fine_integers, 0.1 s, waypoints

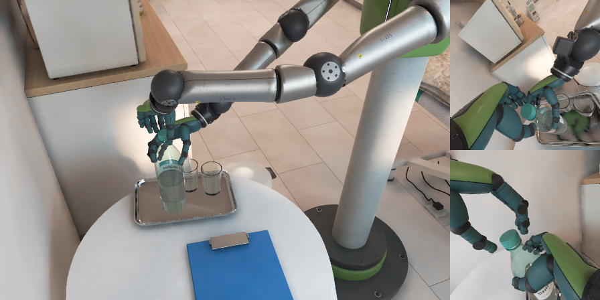R 729 216 193, 29 81 -51, 94 -33 0, 63, tips 16 9 124, 22 84 126, 4 89 125, -12 90 121, -28 83 110. L 728 214 276, 1 -1 -100, -38 93 -1, 46, tips 15 -16 124, 21 -77 125, 4 -78 125, -12 -78 122, -28 -92 108. Camera 674 1051 896, -9 -77 -64, -99 13 -1
72896,21643,19315,-18974,-13458,-10828,6290,1584,876,12447,2157,8435,12554,436,8897,12544,-1226,9009,12138,-2770,8316,10953,72831,21418,27591,-6058,30775,-187,4633,1541,-1602,12419,2073,-7716,12514,376,-7753,12514,-1225,-7757,12167,-2773,-9193,10815

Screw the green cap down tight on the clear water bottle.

72883,21642,19155,-18974,-13476,-10828,4687,1583,5529,11096,2058,5937,12155,534,7298,12345,-1175,8360,12138,-2771,8279,10958,72868,21484,27601,-8700,30213,-169,4812,1541,-1504,12419,2092,-7766,12520,380,-7777,12526,-1221,-7769,12167,-2777,-8864,10911
